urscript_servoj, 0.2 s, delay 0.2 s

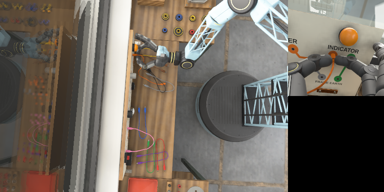R joints 50 92 29 96 -42 -78 56, 833 -226 172, 100 -7 4, -8 -99 14, 4, tips 0 -20 158, 30 94 177, 0 7 161, -30 95 176. Torso joints 802. Base. Camera 793 118 1467, 0 -9 -100, -100 -3 1
servoj([0.8653, 1.6106, 0.5075, 1.6682, -0.7343, -1.3532, 0.9715])
rq_move(249)
set_thumb([0.000, -0.020, 0.158])
set_index([0.030, 0.094, 0.177])
set_middle([0.000, 0.007, 0.161])
set_ring([-0.030, 0.095, 0.176])
set_torso([0.802])
set_base([0.000, 0.000, 0.0000])

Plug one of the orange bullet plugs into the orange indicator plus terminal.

servoj([0.8638, 1.6101, 0.5110, 1.6671, -0.7258, -1.3533, 0.9661])
rq_move(255)
set_thumb([0.000, -0.009, 0.152])
set_middle([0.000, -0.011, 0.150])
set_ring([-0.030, 0.094, 0.176])
set_base([0.000, 0.000, 0.0005])
